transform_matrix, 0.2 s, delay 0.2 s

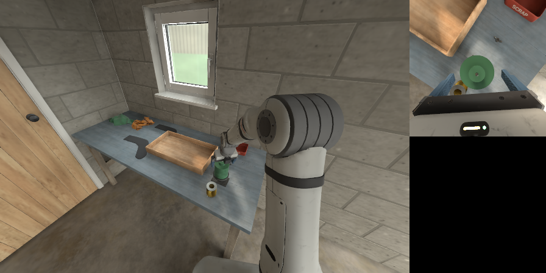R 563 136 160, 28 8 -96, 33 -94 2, 110. Base. Camera 9 162 727, 81 11 -58, 14 -99 0
matrix: 0.899 0.335 0.283 0.563 0.327 -0.942 0.077 0.136 0.292 0.023 -0.956 0.160; gripper: 0.110
base: 0.000 0.000 0.000

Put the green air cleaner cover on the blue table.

matrix: 0.920 0.262 0.290 0.572 0.250 -0.965 0.078 0.141 0.300 0.001 -0.954 0.117
